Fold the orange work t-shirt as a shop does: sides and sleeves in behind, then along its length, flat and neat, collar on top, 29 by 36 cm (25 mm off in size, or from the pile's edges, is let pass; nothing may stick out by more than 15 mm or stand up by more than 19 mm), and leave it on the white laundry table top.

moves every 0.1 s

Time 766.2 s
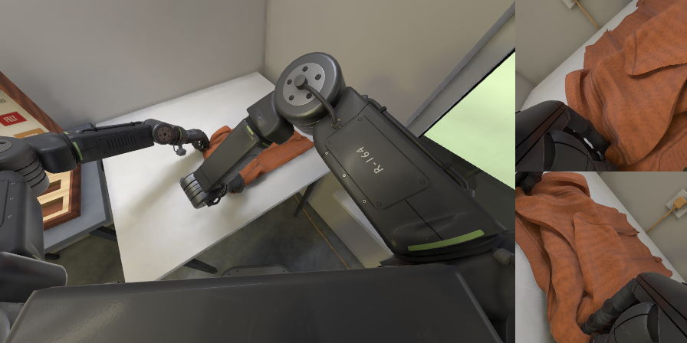C557 R477632321502600503549496587000t512533605i522540605m502542605r490538602l477540592e521541310 L445634366506600508435509425000t513467605i517451605m502457607r489461602l477460591e394560288 E497556

hold
L501502499
hold
hold
L501501499
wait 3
R501496500 L501498499499500500500
R502492500499500501500 L501493500
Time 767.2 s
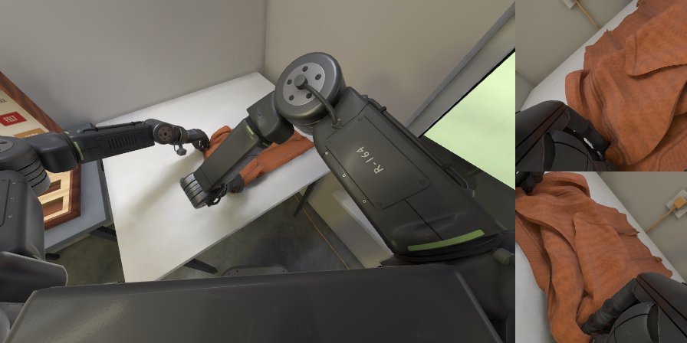C557 R477632321502600503549496587000t512533605i522540605m502542605r490538602l477540592e521541310 L445634366506600507435509425000t513467605i517451604m502457607r489461602l477460591e394560288 E497556

R503488501 L502488501
R504486500 L503483502499500501500
R504484500499501501500 L503480502
R504483501 L503478502499500501500
R504482501 L503477502499500501500
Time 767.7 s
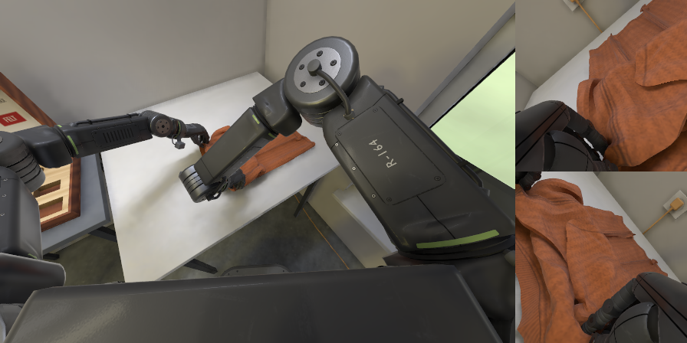C557 R478627321501600502549498587000t512533605i522540605m502542605r490538602l477540592e525536311 L445629367505600506435508425000t513467605i517451604m502457607r489461602l477460591e394557288 E497556

R504482501499501500500e507485499 L503478502498500501500
R505483502e507485499 L502479503
R504484501499500501500e507487499 L502480502
R504486501499500501500e507489499 L502482502499499501500
R503488500 L502485501
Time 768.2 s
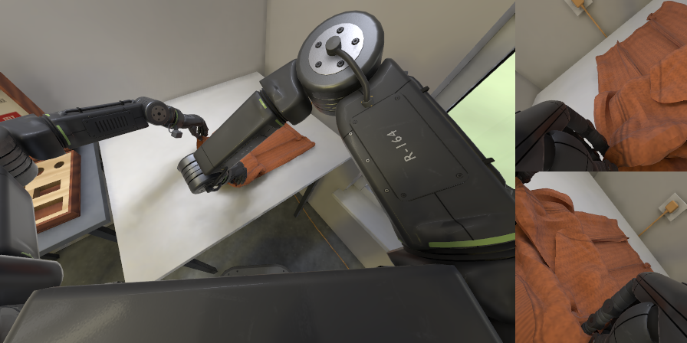C557 R480619322500600500550500587000t512533605i522540605m502542605r490538602l477540592e528530310 L446619369504600504435505424000t513467605i517451604m502457607r489461602l477460591e394553289 E497556

L502491500
hold
hold
R501499499 L501499499
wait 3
R501495499 L501495500
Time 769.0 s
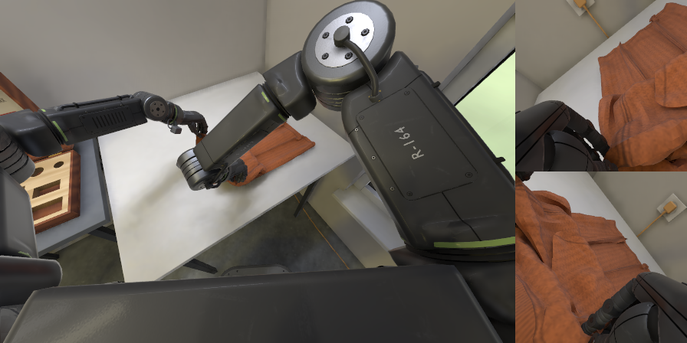C557 R480617322500600500550500586000t512533605i522540605m502542605r490538602l477540592e528529310 L446617369503600503435505424000t513467605i517451604m502457607r489461602l477460591e394552289 E497556

R502490499 L501490500
R502486499500501500500e502489497 L501484501499500501500e502492502
R503484499e502487496 L501482501e503490502
R503482500e504485496 L502480503
R504480501500501500500e506485496 L503479503
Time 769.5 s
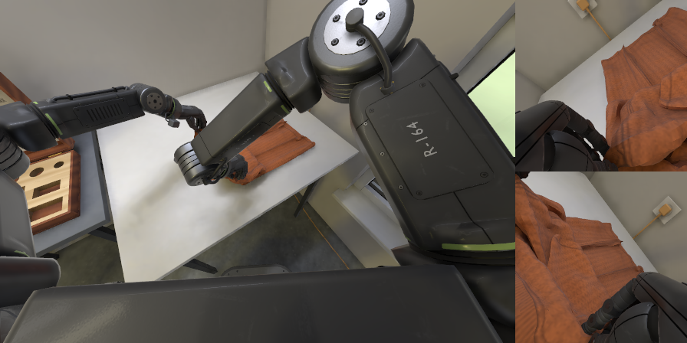C557 R481612322500600500551500586000t512533605i522540605m502542605r490538602l477540592e530524309 L446611370503600502435503424000t513467605i517451604m502457607r489461602l477460591e395549289 E497556

R505479502e507484496 L504478504499501501500
R506479502500501500500e508484495 L505477505
R507479503500501500500e509484495 L506477506
R508479503e510485495 L507477506499500501500
R509479504500501500500e511486496 L508478507
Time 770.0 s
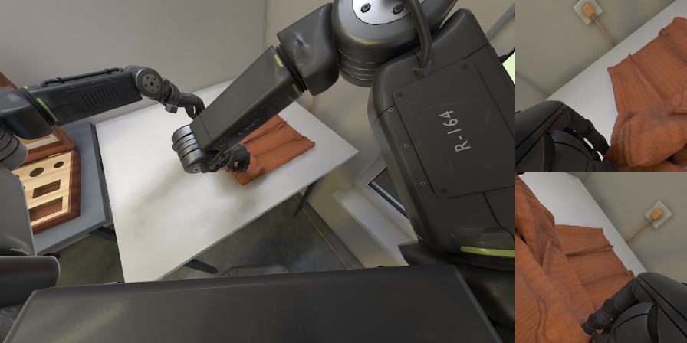C557 R483603324500600500552501585000t512533605i522540605m502542605r490538602l477540592e533517307 L448602373502600501435502424000t513467605i517451604m502457607r489461602l477460591e397545291 E497556

R510480504e511486496 L509479507499500502500
R512481505500501500500 L510480507
R513482505 L511481508
R515482507 L513481509
R517482508e514485493 L515481511
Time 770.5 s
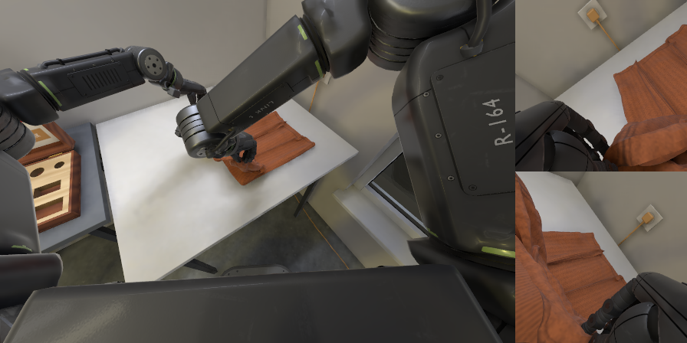C557 R487596326500600500553501585000t512533605i522540605m502542605r490538602l477540592e539512305 L451594376500600500435500424000t513467605i517451604m502457607r489461602l477460591e401541294 E497556

R519483510e512481489 L518483512
R520485511e510478486 L520484513
R521488511e509481486 L520487513
R521491512e511487491 L520489513
R520494511 L520493513
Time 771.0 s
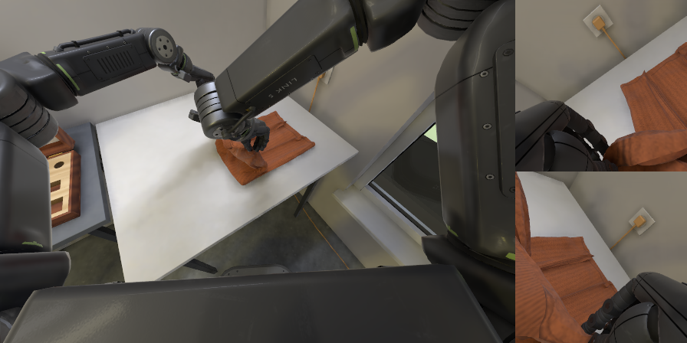C557 R495590332500600500553501585000t512533605i522540605m502542605r490538602l477540592e545503300 L459588383500600500435500424000t513467605i517451604m502457607r489461602l477460591e410539299 E497556

R519496511 L519496512
R517498510 L518499511
R517499509 L517499510
R515500508 L516499509
R514499508 L515498508
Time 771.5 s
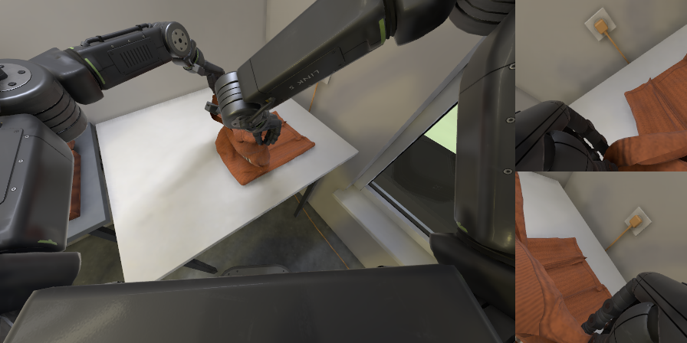C557 R502589336500600499553501585000t512533605i522540605m502542605r490538602l477540592e551502300 L466587388500600500435500424000t513467605i517451604m502457607r489461602l477460591e418540304 E497556

R513499507 L513499507
R511499506 L511499506
R508500503 L507500504
L504499501
hold
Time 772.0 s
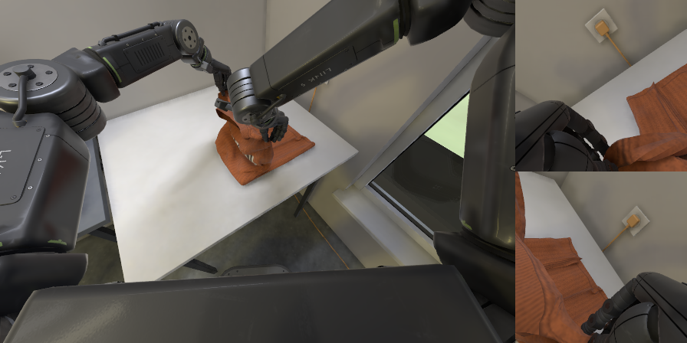C557 R506589339500600499553501585000t512533605i522540605m502542605r490538602l477540592e554503300 L470587391500600500435500424000t513467605i517451604m502457607r489461602l477460591e424541306 E497556

R500499499
hold
hold
hold
hold
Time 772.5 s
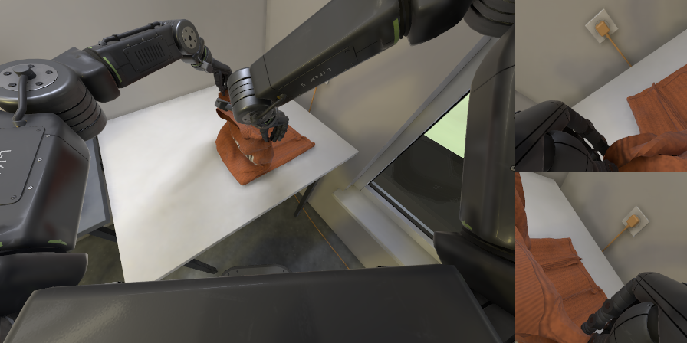C557 R506589339500600499553501585000t512533605i522540605m502542605r490538602l477540592e554503300 L470587391500600500435500424000t513467605i517451604m502457607r489461602l477460591e424541306 E497556

R500499499
R500498499
hold
hold
hold
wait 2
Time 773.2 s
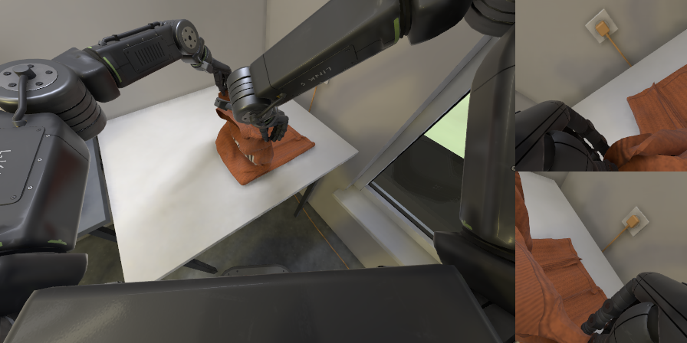C557 R506589339500600500553501585000t512533605i522540605m502542605r490538602l477540592e554502300 L470587391500600500435500424000t513467605i517451604m502457607r489461602l477460591e424541306 E497556

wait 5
R499500498 L499499498
R498500497 L498499496 B502499499
R497500495 L496499495 B503498498
R496499494 L495500494 B504497498
R495499493 L493500492500499500500 B505496497
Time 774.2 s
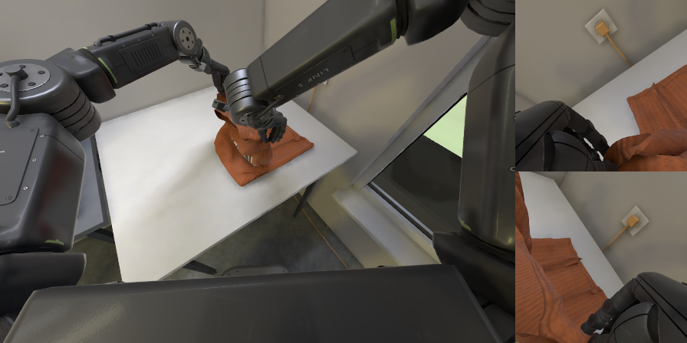C557 R505589338500600500553501585000t512533605i522540605m502542605r490538602l477540592e553502300 L469587390500600500435500424000t513467605i517451604m502457607r489461602l477460591e422541305 E497556

R493499491500499500500 L491499489 B507495496
R492500490 L490499488 B508495496
R491500489500499500500 L489499487499499500500 B509495496
R489500487500499500500 L487499486e483494490 B509494495
R487499485 L485499484500498500500 B510493494
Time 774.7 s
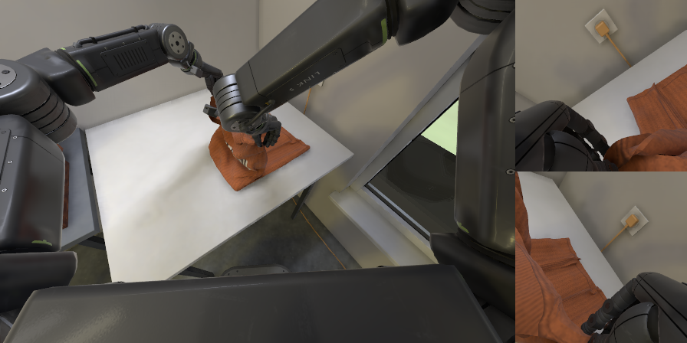C557 R501589334500600500552500585000t512533605i522540605m502542605r490538602l477540592e550502300 L464587385500600500436500423000t513467605i517451604m502457607r489461602l477460591e415540302 E497556

R487499484500498500500 L485499482 B511492493
R487499484 L484499481500498500500 B512492493
R486500484500498500500 L483499481 B512491493
R485500483 L482499480 B513491493
R484499481500498500500 L481499479500499500500 B514491493
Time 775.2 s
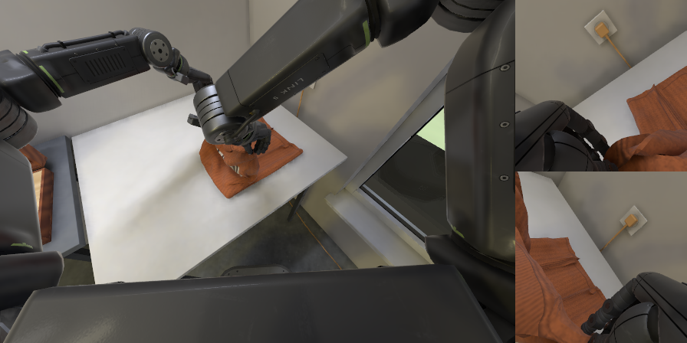C557 R494589327500600500550500587000t512533605i522540605m502542605r490538602l477540592e544501298 L456587377500600500438500422000t513467605i517451604m502457607r489461602l477460591e404537295 E497556

R484499480 L481499478500498500500 B514491492
R484499480500498500500e484498494 L481499478 B514490492
R485500480500498501500e483498494 L481499478499498500500e481496482 B514490492
R485499480500498501500 L482498477499498501500 B514490492
R485499480500498500500 L481499477 B514491492
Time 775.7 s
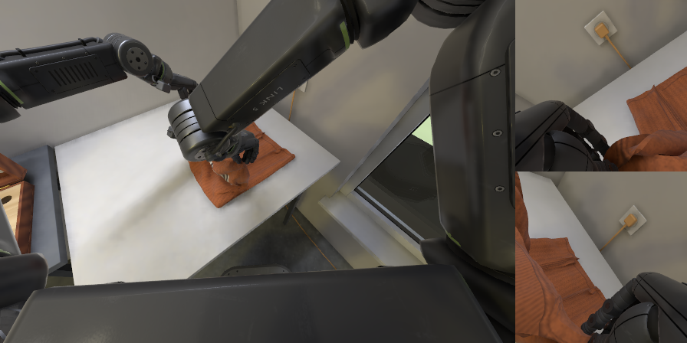C557 R488589319500600500548500588000t512533605i522540605m502542605r490538602l477540592e538500296 L449587369500600500440500420000t513467605i517451604m502457607r489461602l477460591e395536287 E497556

R484500480500498500500 L481499477500498500500 B514491492
R484500481 L481500478 B514491492
R485500481500498500500 L483499479500498500500 B513491493
R487499481 L485499479 B513491493
R488499481500498500500 L485499480 B512491493
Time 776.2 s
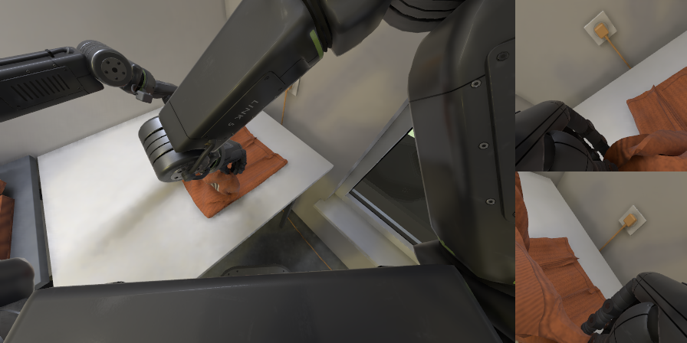C557 R481589311500600500545500589000t512533605i522540605m502542605r490538602l477540592e531500294 L440587359500600500442500419000t513467605i517451604m502457607r489461602l477460591e386536277 E497556

R488499483 L485499481499499500500 B511492493
R489499484 L486499482499498500500 B511493494
R489499485500499501500 L487499482 B510493495
R490500486499498501500 L488499484 B509494495
R492500488 L490499486500499500500 B508495495
